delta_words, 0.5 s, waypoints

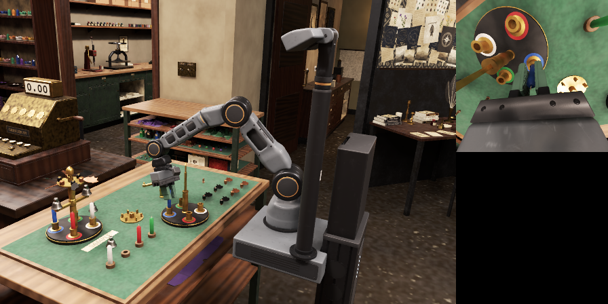R -197 620 1358, 26 94 -22, -66 1 -75, 13. Base. Camera 731, 1 30 95, 100 -4 0

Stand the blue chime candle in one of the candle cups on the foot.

R down 13 close 4 B500500500
